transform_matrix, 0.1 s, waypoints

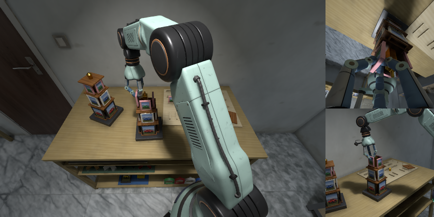R 531 -18 312, -20 9 -98, -52 -85 3, 3, tips 0 -16 147, 6 3 146, -5 4 146. Base. Head -34 47. Camera 35 166 764, 56 -38 -74, -56 -83 0
matrix: 0.830 -0.520 -0.203 0.531 -0.513 -0.854 0.091 -0.018 -0.220 0.029 -0.975 0.312; gripper: 0.003; thumb: 0.000 -0.016 0.147; index: 0.006 0.003 0.146; middle: -0.005 0.004 0.146
base: 0.000 0.000 0.000
head: -0.593 0.826

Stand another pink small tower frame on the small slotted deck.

matrix: 0.834 -0.515 -0.199 0.530 -0.508 -0.857 0.088 -0.018 -0.216 0.028 -0.976 0.310; gripper: 0.000; thumb: 0.000 0.000 0.138; index: -0.011 -0.007 0.133; middle: 0.011 -0.007 0.133
head: -0.583 0.824
